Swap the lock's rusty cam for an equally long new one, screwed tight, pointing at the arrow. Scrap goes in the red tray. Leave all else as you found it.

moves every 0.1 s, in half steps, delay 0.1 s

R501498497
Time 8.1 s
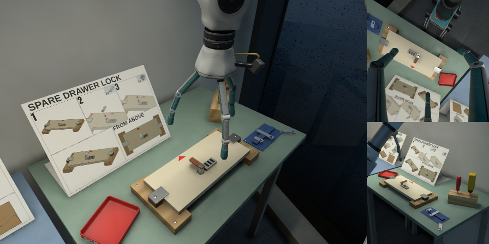C537 R517589366500600500428500430175t500404700i583548700m417548700e600499394

R498498496t500506500i495497500m505497500
R496498495t500512500i490494500m510494500
R493498494t500512500i490494500m510494500
R496498495t500511500i491495500m509495500
Rt500511500i490495500m510495500
Rt500511500i490495500m510495500
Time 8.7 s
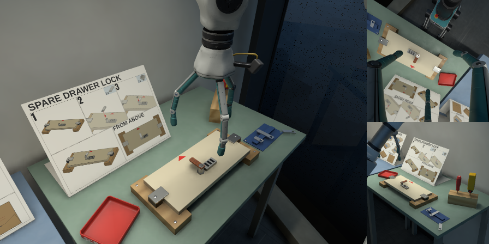C537 R516589366500600500428500430152t500418700i572541700m428541700e599499394

Rt500511500i491495500m509495500
Rt500511500i491494500m509494500
Rt500511500i491494500m509494500
Rt500511500i490494500m510494500
R499496494t500511500i490495500m510494500
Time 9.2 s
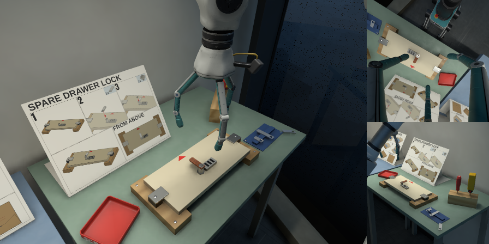C537 R516589366500600500428500430116t500436700i556532700m444532700e599499394

Rt500511500i490494500m510494500
Rt500511500i490494500m510494500
Rt500512500i490494500m510494500
Rt500512500i490494500m510494500
Rt500512500i490494500m511494500
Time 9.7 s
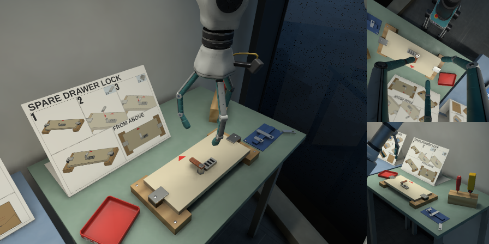C537 R516589366500600500428500430080t500454700i541523700m459523700e599499394

Rt500512500i489494500m511494500
Rt500513500i489494500m511494500
Rt500513500i489494500m511494500 B504501500
Rt500512500i489494500m511494500 B517502500
Rt500506500i491495500m505497500 B532504500
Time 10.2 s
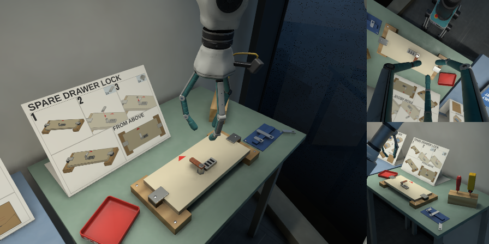C537 R516589366500600500428500430041t500475700i524514700m476514700e599499394

Rt500504500i495497500m505497500 B541505500
Rt500504499i496498499m504497499 B540505500
Rt500509497i491495496m511494496 B531504500
Rt500499500i499499500m501499500 B515502500
Rt500497501
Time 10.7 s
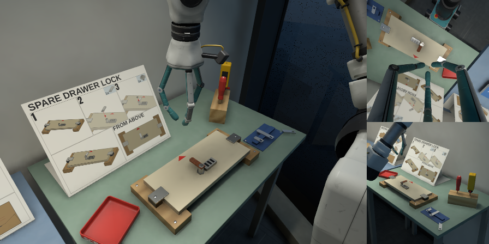C537 R500590378500600500428500430017t500486699i513508699m486508699e584499406

hold
hold
hold
hold
hold
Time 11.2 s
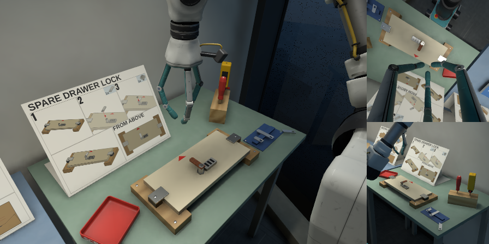C537 R501589378500600500428500430021t500483700i515508700m485508700e584499407

hold
hold
R479508487500480500500
R456516476500458500500
R424530462500428500500
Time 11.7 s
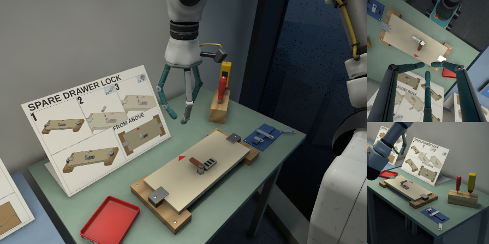C537 R500589378500600500430500428021t500483700i515508700m485508700e583500406

R401540450500408500500
R387546443500394500500
R383548438501388502500
R383548438501384502500
R383548438501384502500e384580455
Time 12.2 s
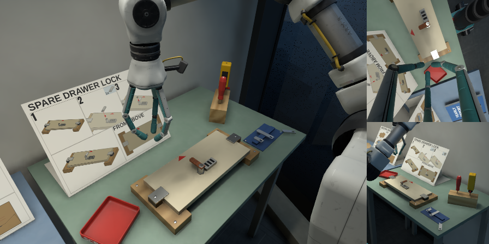C537 R479598368501600500492500400021t500483700i515508700m485508700e559512404

R381550439499384503500e386586446
R384554440499386503500e395586435
R394562444499396503500
R408574451502408504500
R429590464502430504500
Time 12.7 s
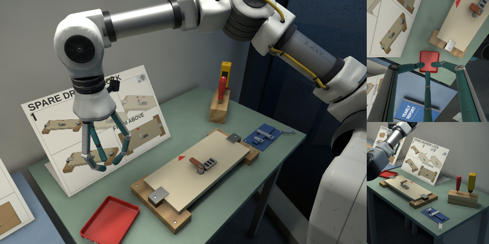C537 R453610355502600499571499430021t500483700i515508700m485508700e534531392

R449602474502448504500
R469602485501470502500
R488594492501486502500
R497572497
R502550499
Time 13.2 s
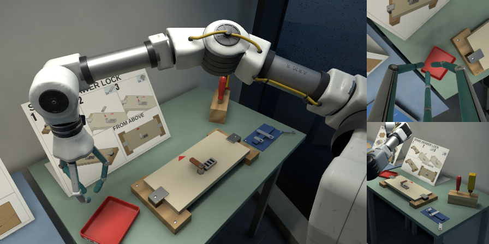C537 R442632349501600500592499461021t500483700i515508700m485508700e523548384

R502526499
hold
hold
hold
hold
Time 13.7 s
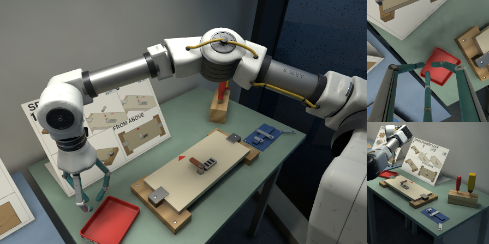C537 R442639349500600500592500461021t500483700i515508700m485508700e522551385

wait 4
R504516500
R506534499
R506546499
R504546498
R504542498
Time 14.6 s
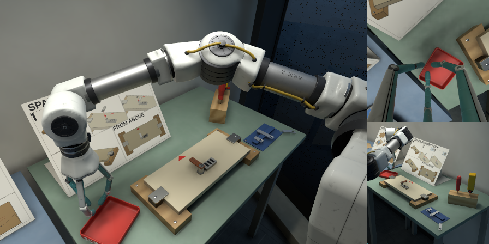C537 R442644350501600500592500461021t500483700i515508700m485508700e522553385

R503538497
R503532497
R501524497
R502516499
R502512499
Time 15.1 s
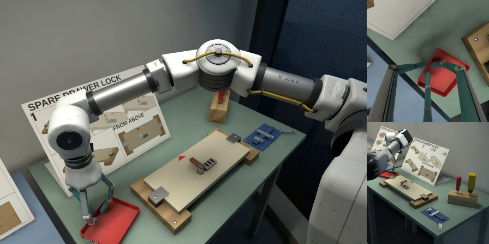C537 R442652349500600500592500461021t500483700i515508700m485508700e521558385

R502508499
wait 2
R502500499
R502496499i501501500
R502494499m500501500
R502492499t500503500i498499500m503499500
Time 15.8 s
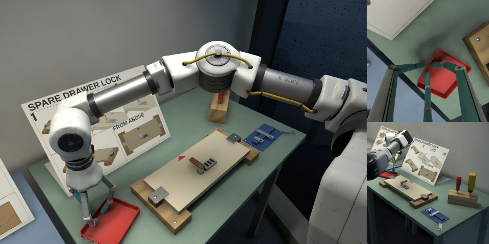C537 R442653349500600500592500461021t500483700i515508699m485508699e521559386

Rt500505500i496498500m505498500
Rt500505500
R501498497t500505500i496497500m504497500
Rt500505500i496497500m504497500
Rt500505500i496497500m504497500
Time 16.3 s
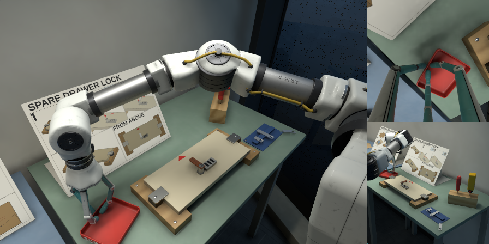C537 R442653350500600500592500461011t500489700i511507700m490506700e521558386

Rt500505500i495498500m504497500
Rt500500499i499500500m505497500
Rt500500499m505497499
Rt500518493i481488491m520488490
Rt500535484i461477476m537477475
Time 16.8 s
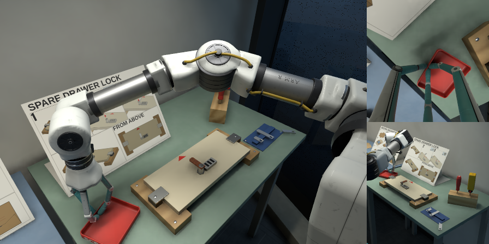C537 R442653349500600500592500461004t500490700i507505700m495504700e521558386

Rt500546474i448470461m550470460
R502494499i450470462
R502476499t500542476m548470462
R502454499m548469462
R501434497
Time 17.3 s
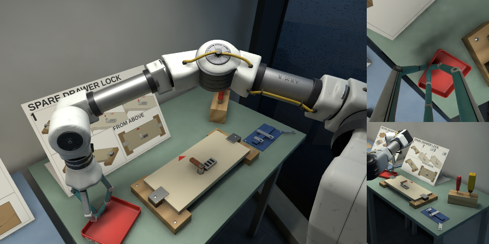C537 R442652349501600500592500461000t500495698i504504698m498504699e521558386

R501424497
R501418497
R500416500500502500500t500540478
R502408499500506500500
R503406503500510500500
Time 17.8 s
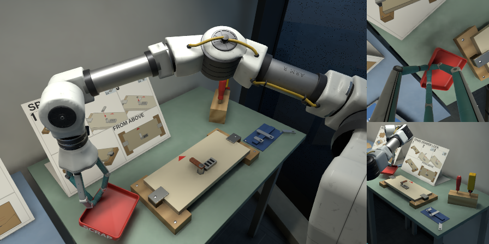C537 R442636349500600500592500461000t500496697i504505699m498505699e523549385

R511414510500512500500e517454503
R522434525499512498500
R537458545499512498500
R551478565499512498500
R563490583500514500500
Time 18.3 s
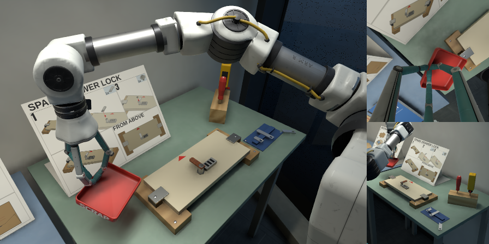C537 R445619353500600500588500453000t500496697i504505699m498505699e528539388

R572494593500514500500
R577496595500516500500
R578498597499514498500
R576498597499516498500e577484575
R576498597499514498500
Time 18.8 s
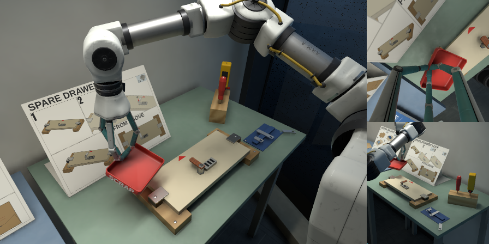C537 R460618374500600500583500444000t500497697i505505699m498505699e543534408

R575496596502516499500
R575498594501514497500
R572498593501514497500
R570498589499514498500
R561498578500514500500
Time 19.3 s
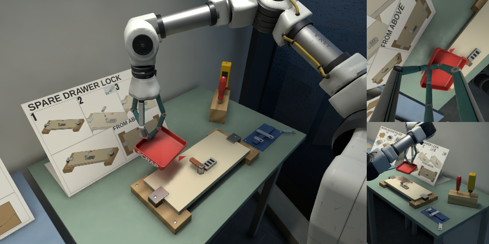C537 R477618396500600500576500435000t500497697i505505699m498505699e561531422

R551502565500510500500
R538512546502508499500e538504520
R525524531
R514538516501504497500
R506548504
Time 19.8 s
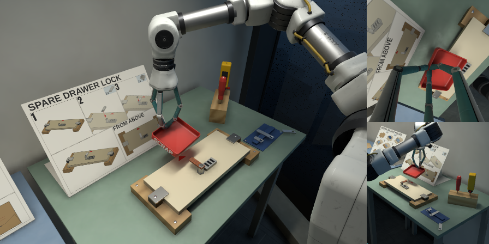C537 R488621410499600500570500429000t500497697i505505699m498505699e574532430

R503556501
R501556497
R501550497
R500544496
R501534497
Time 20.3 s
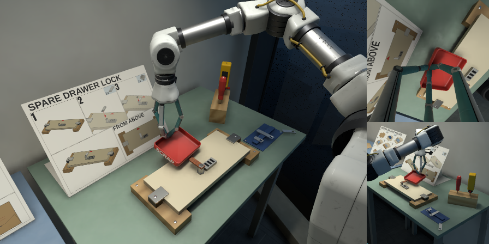C537 R489633411501600500569500428000t500497697i505505699m498505699e572537432

R500528496
R501524497
R501522497
R501514497
hold
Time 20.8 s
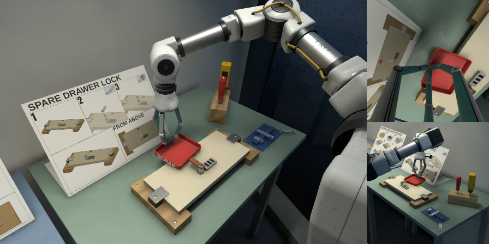C537 R489640411501600500570500428000t500496697i505504698m499505698e571541432

hold
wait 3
R498500496
hold
hold
hold
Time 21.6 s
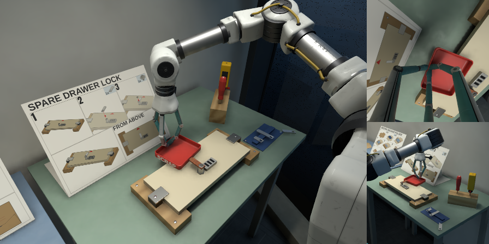C537 R489641411501600500570499428000t500496697i505504698m499505698e571541433

R496498502501500502500
R492498506
R492498506501502502500
R495498502500506500500
R497498499500510500500
R501498497501514502500
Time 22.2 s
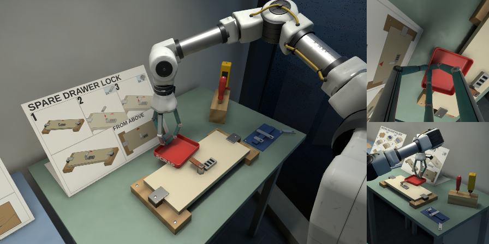C537 R487641412501600500568499427000t500496697i505504698m499505698e570542433

R505498496503516501500
R506496493503518501500
R504496494500516500500
R502498495500512500500
hold
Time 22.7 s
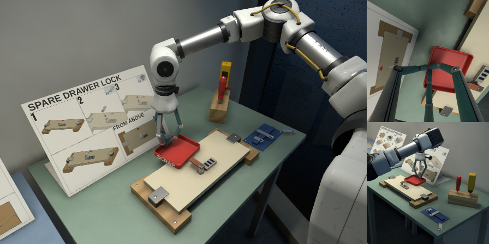C537 R488641412500600500559500419000t500496697i505503698m500506698e571541432

hold
R500498496
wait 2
R496498502e500498500
R492498506
R492498506500504500500
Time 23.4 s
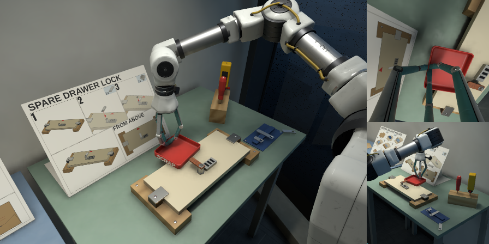C537 R488641412500600500557500418000t500496697i506503698m500506698e570541432

R495498502500506500500
R501498497500510500500
R504498494501514502500
R507498490501516502500
R507498490502518499500
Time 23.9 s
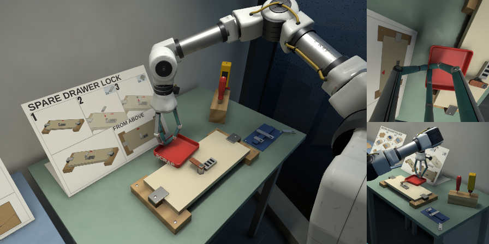C537 R487641413500600500551500414000t500496697i506503699m501506698e570540432

R505496491502514499500
R503496492500510500500i447473462m542468466
R502496495500506500500i445476462
Rt500519489i457493473m517477482
Rt500483513i514520518m467503523
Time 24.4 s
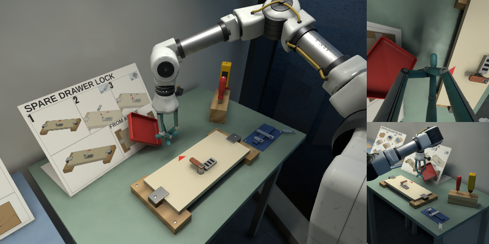C537 R488641412500600500543500410058t500526682i475474675m543490670e570539431

Rm466504524
Rt500473515i525526520m456510525
Rm466505515
hold
hold
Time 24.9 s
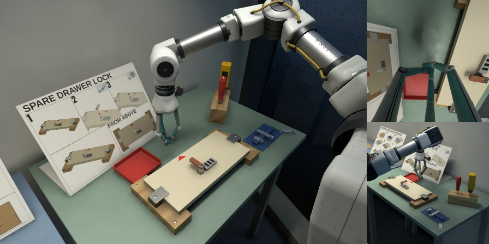C537 R488641412500600500543500410010t500505697i501487697m515502694e570539431

hold
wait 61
R498496496i502510503m485502506
R483494490500494500500t500491503i503512503m482500506
R465490485500486500500t500485503i508515503m477503506
R450488481500482500500t500480503i513518503m472506506
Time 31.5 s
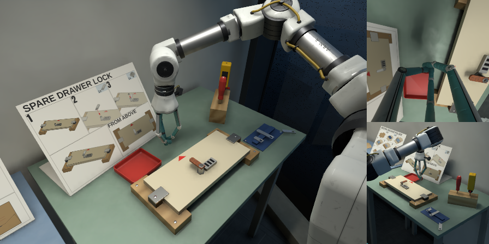C537 R488640411500600500544500410009t500505697i502487697m515502694e570539431

R445486481500480500500t500479503i513519503m471507506
R445488481500478500500m480506504
R444490481500478500500t500496500i502506500m494502500
R443494484501478502500i500503500
R441498485501478502500
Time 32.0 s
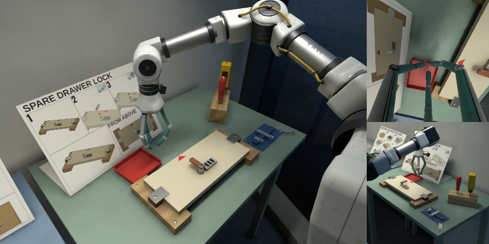C537 R476638408501600500558499418021t500483700i516507700m486510700e559542426

R442502488501478502500
R443504490500480500500
R443506490500480500500
R443508490503480501500
R448506492503482501500
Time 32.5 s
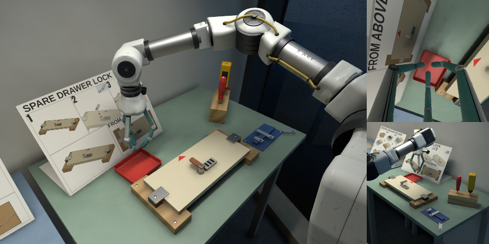C537 R463639405501600499570499429022t500483700i515509700m486509699e549547420

R458506495501484502500
R474502496
hold
hold
hold
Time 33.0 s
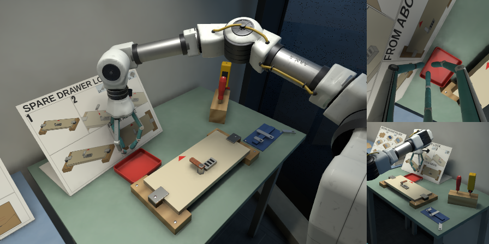C537 R455640405501600500577499436022t500483700i515509700m485509699e542552415

R503514497
R503530497
R505540496
R503538497
R503536497
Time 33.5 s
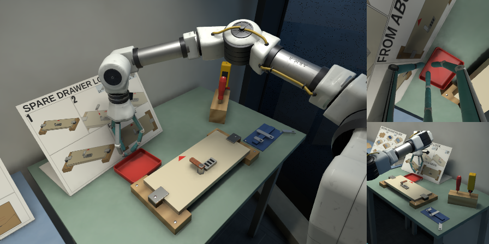C537 R455645404500600500577500436022t500483700i515509700m485509699e542553416

R501532497
R500526496
R500520496
R501512497
hold
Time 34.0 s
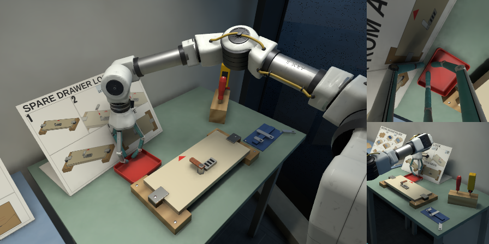C537 R455652404500600500577500436022t500483700i515509700m485509699e541557416

hold
hold
Rt500503500i497499500m502498500
Rt500505500i495497500m504497500
Rt500505500
Rt500505500i496497500m504498500
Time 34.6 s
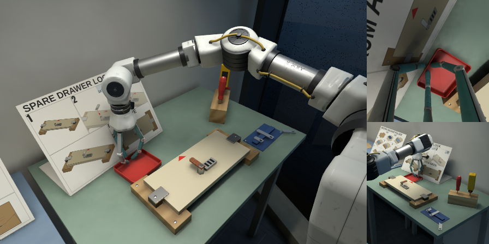C537 R455653404500600500577500436014t500487700i512507700m488507699e541558416

Rt500505500i495497500m504498500
Rt500505500m504498500
Rt500502500i495497500m504498500
Rt500500499i500500499m504497500
Rm504497500
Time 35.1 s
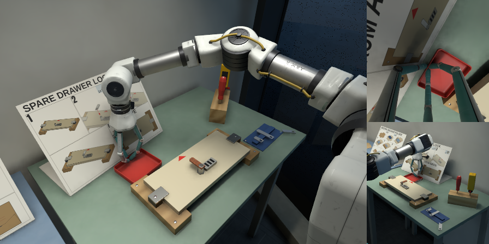C537 R455653404500600500577500436004t500491700i507504700m493505700e541558416

Rm504497500
Rt500518493i479487490m519488490
Rt500534484i459476476m537478475
R499496498t500545475i448470461m550470460
R499486498t500543476i449470462m549471461
R497476499i450470463
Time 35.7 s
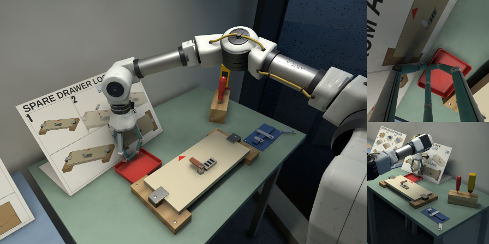C537 R455653404500600500577500436000t500493698i504503698m497503699e541558416

R497466499
R497460499
R499448498
R501438497e499472494
R501430497t500540479e500464491
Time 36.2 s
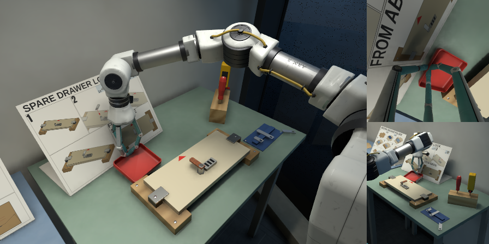C537 R455646405500600500577500436000t500495697i504504698m497504699e542554416

R503430497
R508438499
R518448501
R537464503499502498500
R553478505
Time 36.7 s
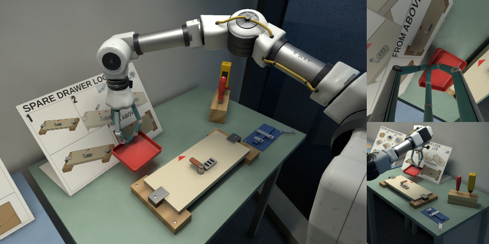C537 R456632405500600500577500436000t500495697i504504698m498504699e544546416

R568490509499504498500
R577494512500506500500
R582496512500506500500
R584498511500506500500
R579498511499506498500
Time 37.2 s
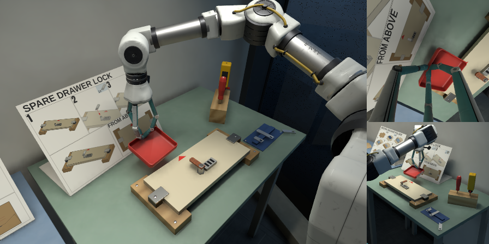C537 R470629408500600500575500434000t500495697i504504698m498504699e557540424

R574498509
R562500505499504498500
R548506505
R531518501
R518530501501502497500
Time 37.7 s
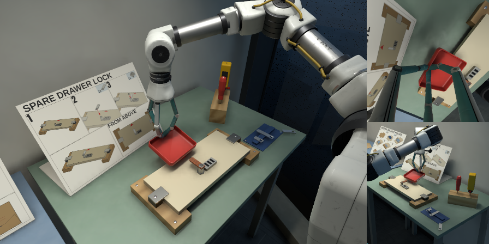C537 R486630410500600500573500431000t500495697i504504698m498504699e571538431

R508534499
R503532497
R501526497e495512502
R501522497e496506502
R499520498e497508503
